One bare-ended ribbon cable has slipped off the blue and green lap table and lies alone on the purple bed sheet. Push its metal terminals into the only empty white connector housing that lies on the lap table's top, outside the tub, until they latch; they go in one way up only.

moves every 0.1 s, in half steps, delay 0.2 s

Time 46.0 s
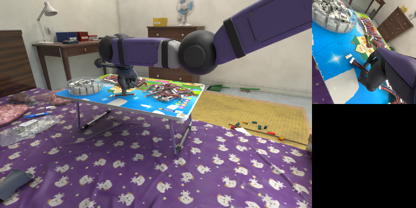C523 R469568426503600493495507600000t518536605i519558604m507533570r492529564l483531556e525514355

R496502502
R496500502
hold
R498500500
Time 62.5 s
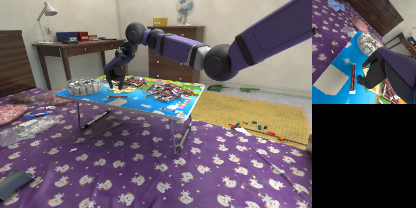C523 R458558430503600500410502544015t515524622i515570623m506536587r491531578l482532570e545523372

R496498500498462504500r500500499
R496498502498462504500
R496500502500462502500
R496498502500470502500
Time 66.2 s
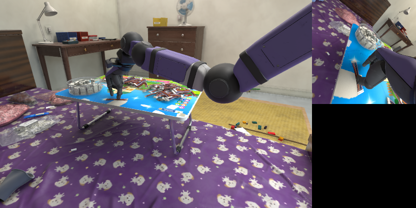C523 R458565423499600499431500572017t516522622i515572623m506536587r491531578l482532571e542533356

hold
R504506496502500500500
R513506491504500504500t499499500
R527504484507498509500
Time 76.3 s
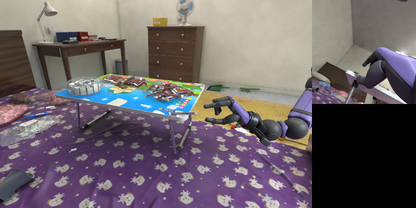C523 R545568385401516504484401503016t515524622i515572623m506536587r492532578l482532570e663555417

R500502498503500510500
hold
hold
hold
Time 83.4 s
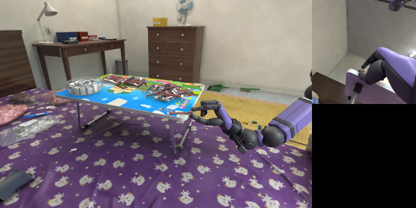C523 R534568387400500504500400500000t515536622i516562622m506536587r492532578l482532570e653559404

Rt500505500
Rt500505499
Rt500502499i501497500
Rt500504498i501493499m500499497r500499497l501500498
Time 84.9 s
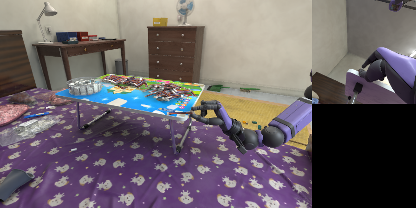C523 R534569387400500504500400500000t516541623i515564622m506537587r492531578l482532571e653559404

Rm500498496r500499496l501499497
Rm500498496r500499496l501500498
Rm500498496l501500498
Rr500500497
Rm500498497
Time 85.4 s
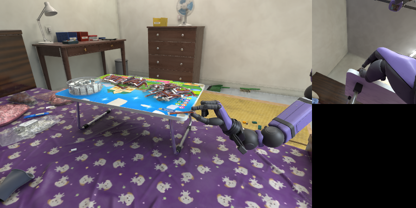C523 R534569387400500504500400500000t516544621i516565622m506536583r492529572l483531564e653559404

hold
hold
Rm501498497
hold
hold
hold
Rm500498497
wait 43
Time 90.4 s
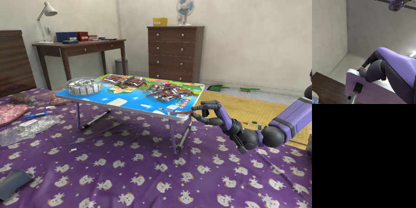C523 R534569387400500504500400500000t516544621i516565622m506535581r492530571l483531563e653559404

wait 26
R500496500
R500494500
R500490500
R500490500
R500492500
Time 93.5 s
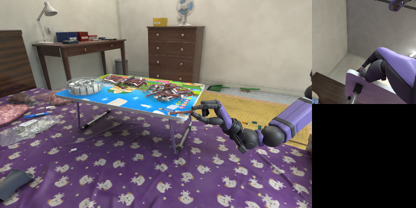C523 R534568387400500504500400500000t516544621i516565622m506535581r492530571l483531563e654559404

hold
hold
hold
hold
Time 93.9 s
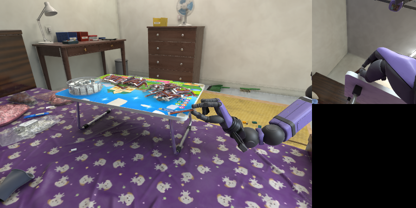C523 R534567387400500504500400500000t516544621i516565622m506535581r492530571l483531563e655559404

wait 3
R500504500
R500510500t499502500m500499498
R500512500t499495501i500503501m500499499r499500501l500501502
R500510500t498482502i499509501m500500502r499501503l500500504
R500506500t499474501i500513501m500501505r499502506l500500505
Rt499477500r500501504l500500505
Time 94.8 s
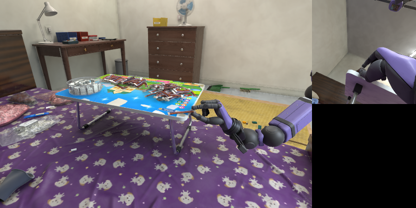C523 R534568387400500504500400500000t516543621i516565622m506535581r492530571l483531563e654559404

Rm500501503r500501503l500501502
Ri500503500m500500502l500501502
Rt500498500m500500501l500501502
Rl500501502
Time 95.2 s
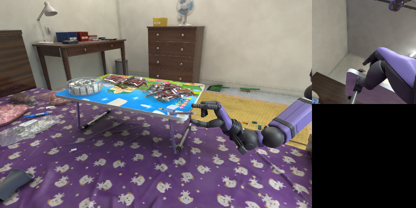C523 R534569387400500504500400500024t515518622i516578623m506536586r491531577l482531569e653559404

hold
R502500500
R504500500
R504500498
R504500498
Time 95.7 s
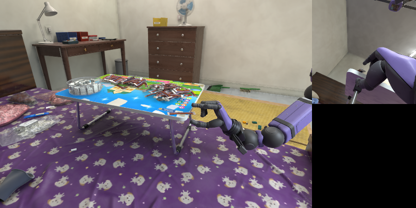C523 R534569387400500504500400500027t515516622i516579623m506536587r491532578l482532570e653559404

hold
hold
hold
hold
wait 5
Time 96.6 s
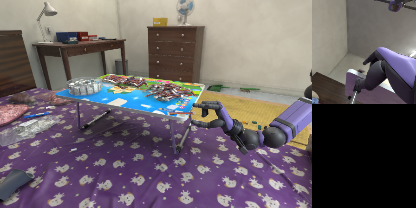C523 R535569387400500504500400500027t515516622i516579623m506536587r491532578l482532570e654559404

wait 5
R500500502t500503500i499503500
Rt500512500i499494500
R500500502
Rt500509500
Rt500509500i500493500
Rt500502500i501489499
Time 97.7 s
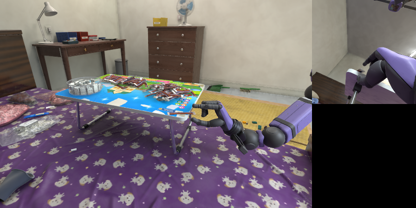C523 R535569387400500504500400500015t515526622i515574623m506536587r491532578l482532570e654559404

Rt500503500
Rt500503499
Rt501511496i501491498m500499498r500499498l501500499
Rt500502500i500501500m500500499r500499500l500500501
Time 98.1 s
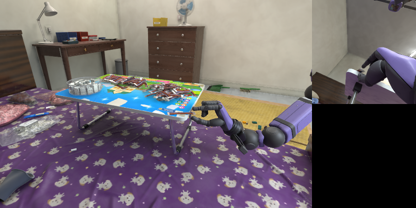C523 R535569387400500504500400500005t515530622i516564622m506536587r491532578l482532570e654559404

Ri500501500m500501500
Ri499505501m500501501
Rm500500501
Rr500500499
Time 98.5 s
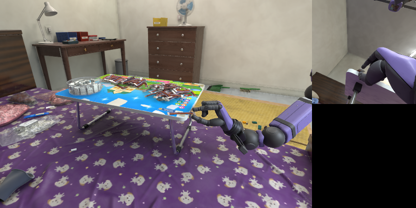C523 R535569387400500504500400500000t515534622i516562622m506536586r491531578l482532570e654559404

Ri500499500
Rt501512496i501490498m500499499r500500498l501500499
Rt500504500i500498500m500500499r500500499l501501500
Rt500504500i501496499m500501500
Ri501497499m500501500
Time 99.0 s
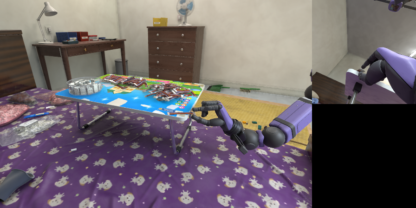C523 R535569387400500504500400500000t515538621i516559622m506536587r491531578l482532570e654559404

Rt500502501i501497500l500500501
Rt500503500i499505501
Rt500504500
Rt500505500i500498500m500499500
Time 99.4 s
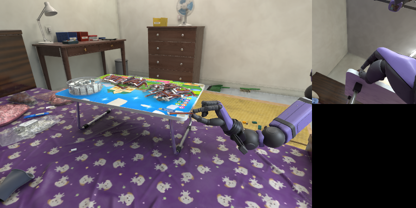C523 R535569387400500504500400500000t515539622i517557621m506537587r491531578l482532570e654559404

Ri501496499
Rm500499500
Ri501496499
Ri500496499
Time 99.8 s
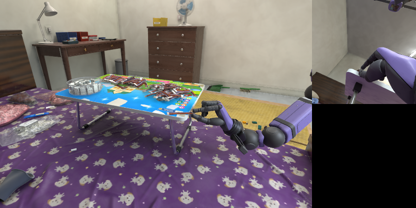C523 R535569387400500504500400500000t515540623i517558621m506537587r491531578l481532570e654559404

Ri500496499
Rt500506498i500499500
Rt502524488i503482493m500498497r500499497l501500498
Rt506539474i507467481m500498496r500499496l502499496
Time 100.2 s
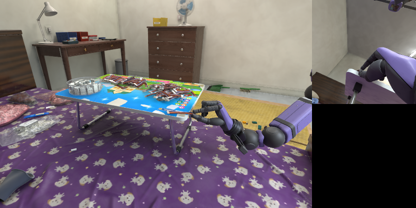C523 R535569387400500504500400500000t515540623i517555621m506537587r491531578l481532570e654559404

Rt508545465i509459471m500498496r500499496
R500496500t508544466m500498496r500499496l502500496
R500494500t509546466i509460471m501498496r500499496l502500496
R500490500m501498496r500499496
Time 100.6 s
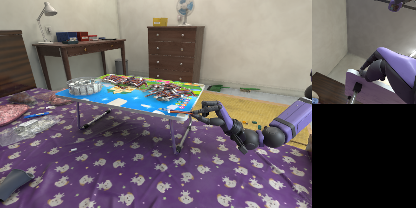C523 R535569387400500504500400500000t515543622i518552620m506537585r492530575l483531567e654559404

R500490500t510546465m501498496r500499496l501499496
R500488500m500498496r500499496l500499496
R500490500
Rm500498496r500499496l500500497
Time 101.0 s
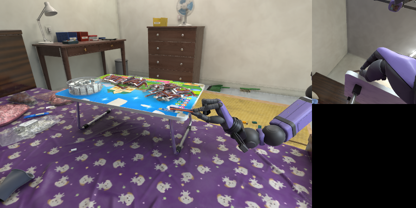C523 R535567387400500504500400500000t514543622i518552620m506538583r492529571l484531562e655559404

Rr500499496
hold
hold
R500496500t510540472i508466478m500499496r500501498l501501499
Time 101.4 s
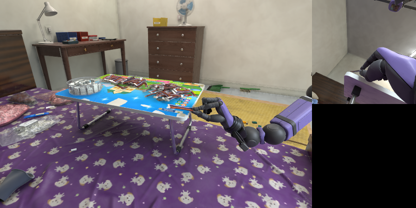C523 R535566387400500504500400500000t514543622i518552620m506538582r492528567l483530558e656559405

R500492500t509536478i506470483
R500488500t508533481i505474486r500501498
R500486500t508531483i505476488m501499496r500501497
R500486500t507529485i504478489m501499496
